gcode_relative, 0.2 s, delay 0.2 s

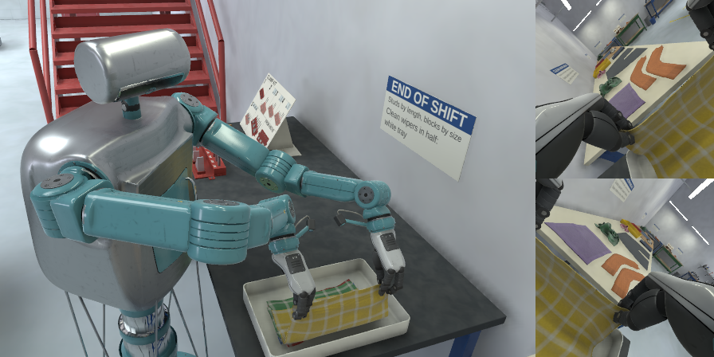R 473 -106 137, 5 -7 -100, 57 -82 8, 0, tips 16 39 125, 22 50 126, 3 47 125. L 647 16 137, 6 -7 -100, -57 82 -9, 0, tips 14 -41 124, 23 -48 125, 4 -47 126. Base. Camera 561 -760 834, -22 84 -49, 97 26 2

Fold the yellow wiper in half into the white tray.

T1 G91 G1 X-8.1 Y11.3 Z-0.1 A-0.7 B-0.3 C0.0 S0.0
T2 G91 G1 X-8.5 Y11.9 Z-0.2 A-0.4 B0.2 C0.1 S0.4
